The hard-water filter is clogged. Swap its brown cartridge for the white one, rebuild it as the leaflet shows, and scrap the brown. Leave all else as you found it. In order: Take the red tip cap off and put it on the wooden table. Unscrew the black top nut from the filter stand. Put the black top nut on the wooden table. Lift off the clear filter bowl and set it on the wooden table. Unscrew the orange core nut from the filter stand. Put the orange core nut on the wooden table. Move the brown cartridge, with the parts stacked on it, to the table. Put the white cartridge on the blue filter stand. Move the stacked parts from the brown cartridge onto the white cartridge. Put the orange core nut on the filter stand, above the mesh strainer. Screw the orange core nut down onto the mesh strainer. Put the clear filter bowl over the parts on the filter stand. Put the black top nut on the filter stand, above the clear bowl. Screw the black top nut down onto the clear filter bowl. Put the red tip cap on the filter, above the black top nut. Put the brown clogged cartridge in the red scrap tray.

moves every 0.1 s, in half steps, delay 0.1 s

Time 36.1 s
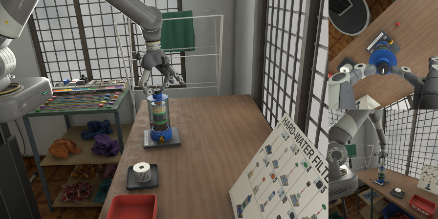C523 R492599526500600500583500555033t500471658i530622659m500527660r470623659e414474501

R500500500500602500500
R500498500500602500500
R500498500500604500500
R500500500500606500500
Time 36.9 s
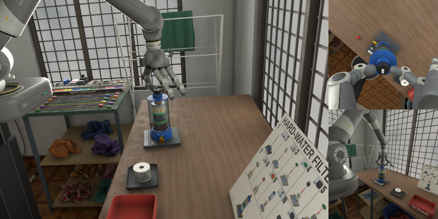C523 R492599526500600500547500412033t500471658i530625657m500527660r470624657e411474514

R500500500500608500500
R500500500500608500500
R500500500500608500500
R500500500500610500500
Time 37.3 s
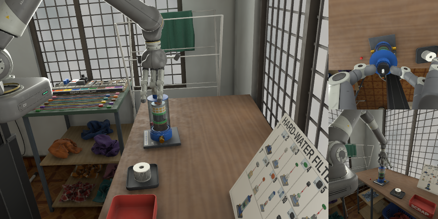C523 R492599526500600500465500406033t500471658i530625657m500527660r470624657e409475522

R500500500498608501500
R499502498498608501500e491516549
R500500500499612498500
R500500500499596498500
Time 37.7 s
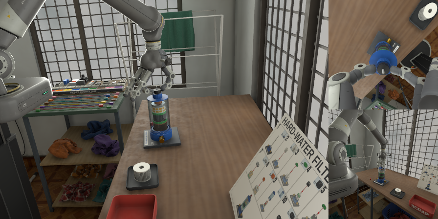C523 R492599526500600500406500466033t500471658i530625657m500527660r470624657e407478532

R500500500500550500500
hold
hold
hold
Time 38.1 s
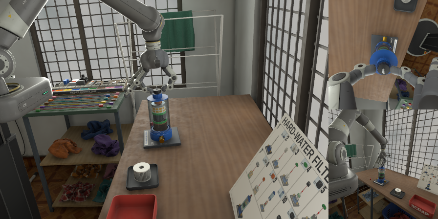C523 R492599526500600500401500488033t500471658i530625657m500527660r470624657e407479534

hold
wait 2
R499502498
hold
hold
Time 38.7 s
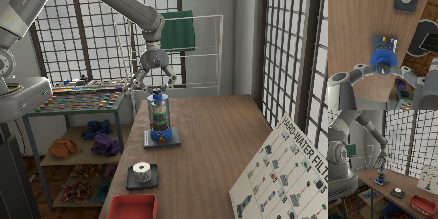C523 R491599526500600500401500487033t500471658i530625657m500527660r470624657e407479534

hold
Rt500505500m500495500
hold
Rm500499500
R500498500500492500500t500500499m500497498
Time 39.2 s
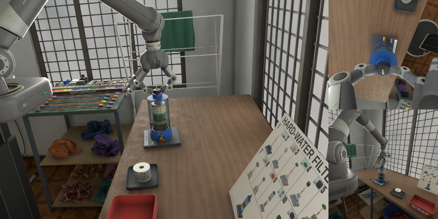C523 R491599526500600500401500487028t500473658i530625657m500525661r470624657e407479534

R500500500500450500500t500503498i500497502m500491496r500496504
R500500500500408500500t500506497i500493506m500486494r500493506
R500498500500392500500t500507497i500493506m500486494r500493506
R502498499500390500500t500508497i500492506m500486494r500492506
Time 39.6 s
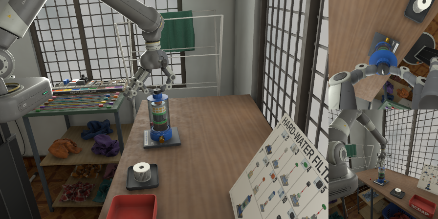C523 R491599526500600500412500452027t500474657i530621660m500524660r470621660e408478530

R500498500500390500500i500492506r500492506
R500498500500390500500i500492506r500492506
R500498500500390500500i500492505r500492505
R500498500500392500500i500493505r500492505
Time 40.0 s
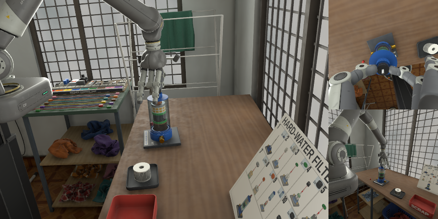C523 R491599526500600499491500400026t500474657i530611668m500523660r470611668e410475520

R500498500501392502500r500492505
R500498500501392502500i500497502r500492505
R500498500500392500500i500501499r500494503
R500498500500390500500
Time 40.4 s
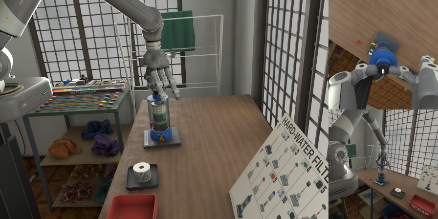C523 R492599526500600500568500427026t500474658i530604673m500523660r470601674e411474512

R500498500500392500500i500501499
R500498500500394500500i500497501r500498501
R499498498501396502500
R499498498501396502500i500495503r500497501
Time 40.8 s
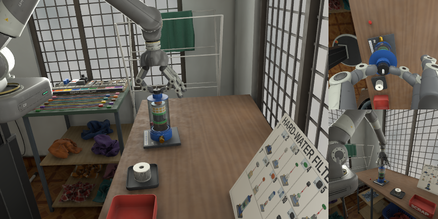C523 R491599526500600500600500502026t500474658i530604672m500523660r470598675e413473505

R500498500500396500500i500494503
R500498500500396500500
R500498500500396500500
R502498499500396500500i500497501
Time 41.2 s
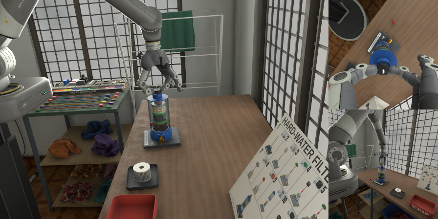C523 R491599526500600500567500574026t500474658i530598675m500523660r470595676e414474499

R501498497500396500500
R500498500500396500500
R502498499500396500500
R502498499501396502500
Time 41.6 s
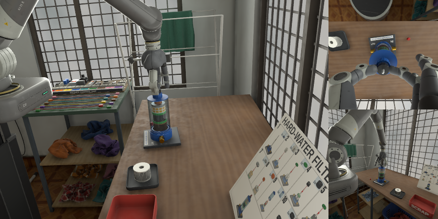C523 R491599526500600500492500600026t500474658i530595676m500523660r470595676e416475493

R502498499500396500500
R502498499500412500500
R500498500500456500500
R502498499500490500500
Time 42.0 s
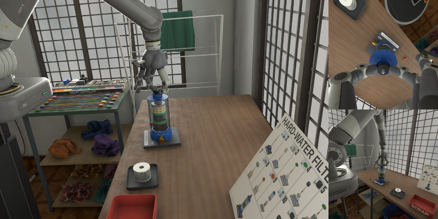C523 R491599526500600500429500571026t500474658i530595676m500523660r470595676e417476488

hold
hold
Rt500505498m500491497
Rt500501500m500498500
Rt500499500m500501500
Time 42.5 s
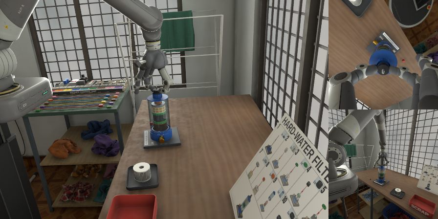C523 R491599526500600500428500570027t500474658i530595676m500524661r470595676e417476488

R500500500500508500500t500497499m500502499
R500500500500546500500t500497499m500502499
R500500500500586500500t500497500
R500500500500602500500t500499500
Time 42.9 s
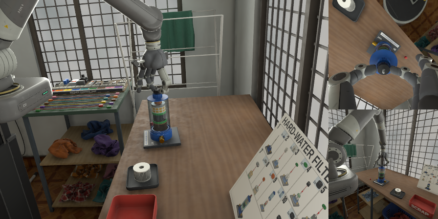C523 R492599526500600500457500590033t500471657i530595676m500527660r470595676e417475490

R498500501501604502500i500507497m500501500r500507497
R499500498501604502500i500517491r500517491
R499500498500604500500i500519489r500517490
R498500501500604500500i500516489r500516489
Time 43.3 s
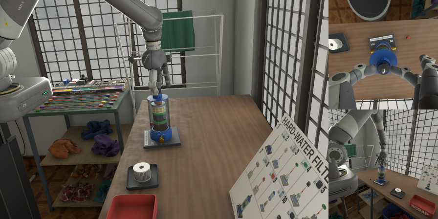C523 R492599526500600500536500593034t500471657i530610668m500527661r470609669e415474496

R498500501500604500500i500512491r500514489
R500500500500604500500i500509492r500511492
R502500499500604500500i500506495
R500498500500604500500r500503498
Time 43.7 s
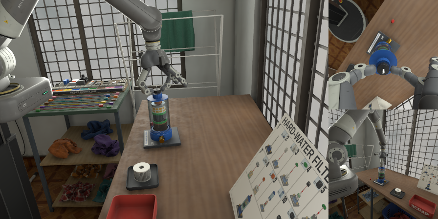C523 R492599526500600500593500538034t500471657i530623659m500528661r470624658e413473503

R500498500500604500500r500501499
R499500498500604500500
R500500500500604500500r500501499
R500500500500606500500r500503497
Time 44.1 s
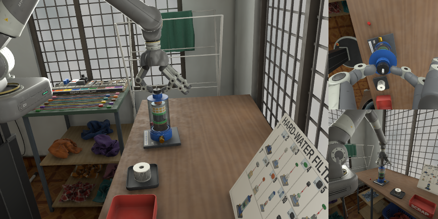C523 R492599526500600500591500458034t500471657i530624657m500528661r470622659e412473509

R500500500500608500500
R498500501500608500500
R500500500500608500500
R500500500500610500500
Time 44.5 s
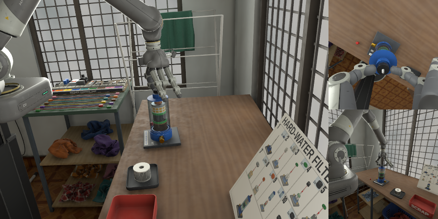C523 R492599526500600500528500404034t500471657i530624657m500528661r470622659e410474516

R500500500500610500500
R500500500500608500500
R500500500500608500500
R500500500500608500500
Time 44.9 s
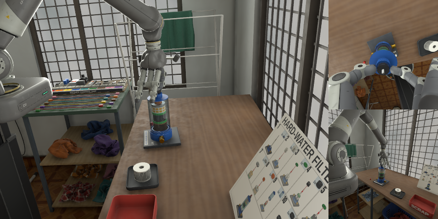C523 R492599526500600500446500416034t500471657i530624657m500528661r470622659e409476524

R500500500498608501500
R500500500498612501500
R500500500500594500500
R497500499500548500500
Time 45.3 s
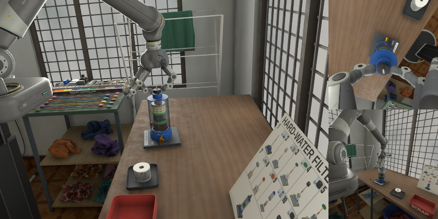C523 R492599526500600500402500482034t500471657i530624657m500528661r470622659e407479532

R499500498499512498500
hold
hold
Rt500505501m500494500r500502498
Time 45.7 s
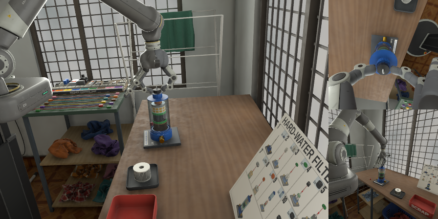C523 R491599526500600500401500487034t500471657i530624657m500528661r470622659e407479533

hold
Rt500504500m500498499
R500500500500492500500t500500499m500497498
R500500500500452500500t500502498i500497502m500492496r500500499
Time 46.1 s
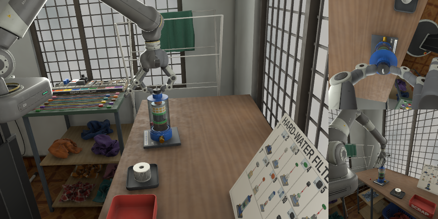C523 R492599526500600500401500485029t500473658i530624657m500526661r470621660e407479533

R499500498500408500500t500505497i500493506m500488494r500496503
R501498497500390500500t500506497i500493506m500488495r500493505
R502498499500388500500t500506497i500492506m500489496r500494504
R503498501500390500500i500492506r500497502
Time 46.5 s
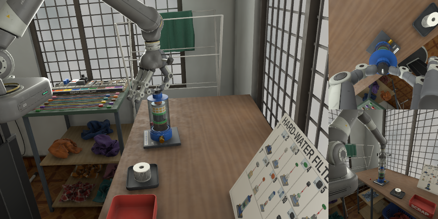C523 R491599526500600500441500419025t500474657i530616664m500522659r470609669e408476525

R502498499500390500500t500506498i500492506r500499500
R502498499500392500500i500492505
R503498501500394500500
R501500502501392502500
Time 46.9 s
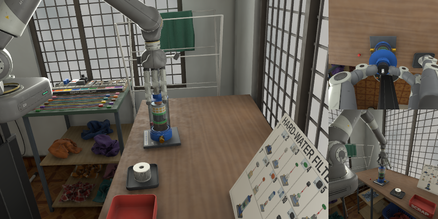C523 R491599526501600500521499402025t500474657i530606671m500522660r470603674e410474517

R501500502501392502500i500495503r500505497
R501500502500392500500i500494503
R500498500500392500500
R500500500500394500500i500496502
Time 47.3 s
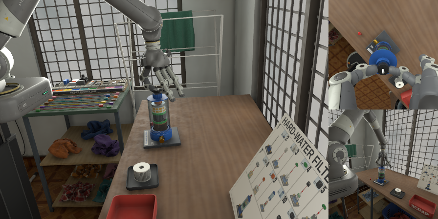C523 R491599526500600500587500451025t500475657i530600674m500522660r470607671e412473510

R500500500500394500500t500506497i500496502
R500498500501392502500
R500500500501392502500
R500500500500392500500
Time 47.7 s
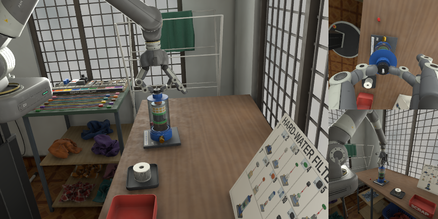C523 R492599526500600500595500533024t500474657i530596676m500522660r470607671e413473503

R500500500500392500500
R500500500500394500500
R500500500500396500500
R499500498500398500500
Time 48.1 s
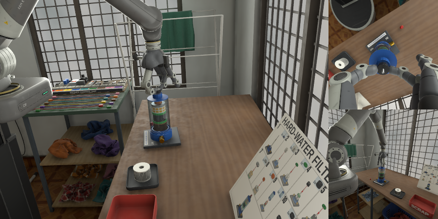C523 R492599526500600500539500592025t500475657i530596676m500522660r470607671e415474496

R499500498500398500500
R500500500500398500500
R500500500500398500500
R500500500500398500500
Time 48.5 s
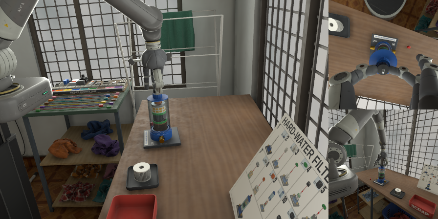C523 R492599526500600500461500592024t500475657i530596676m500522660r470607671e417476490

R499500498500398500500
R499500498500398500500
R502496499500422500500
R502490499500464500500
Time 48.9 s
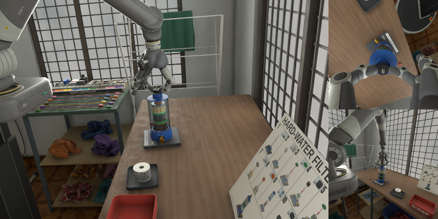C523 R491598526500600500410500543025t500475657i530596676m500522660r470607671e418477485

R500482500
R500472500
R500468500
R500472500
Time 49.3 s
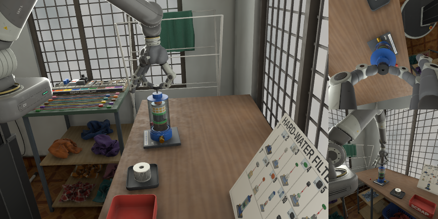C523 R491593526500600500408500540024t500475657i530596676m500522660r470607671e416475484

R500480500
hold
R500498500
hold
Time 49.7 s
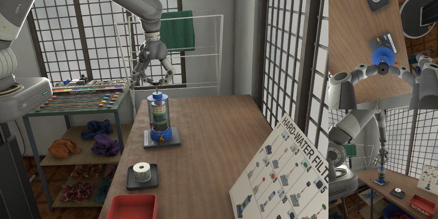C523 R492590526500600500408500540024t500475657i530596676m500522660r470607671e415475484

hold
R506490480500526500500t500504498i500498500m500493497
R511478458500554500500t500503499m500495498
R516474443500572500500t500502499m500496499
R519476436500584500500i500503499m500497499r500502498
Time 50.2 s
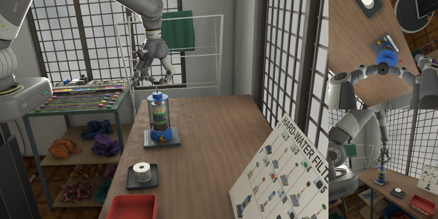C523 R494587518500600500428500570025t500474657i530594676m500523660r470607671e412473484

R520484435500588500500t500501500i500507497m500497499r500504497
R519492436498588501500i500510495m500498499r500506496
R518504439498588501500i500510495r500509494
R517514442500588500500i500509495r500509494
